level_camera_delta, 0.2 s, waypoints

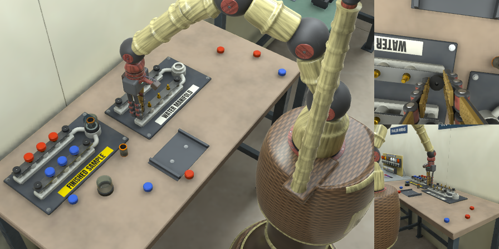R -175 1336 1226, 0 100 0, -46 0 -89, 24. Base. Camera 2297, 0 76 66, 100 0 0

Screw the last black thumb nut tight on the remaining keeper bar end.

R501501500500556500477 B500500500
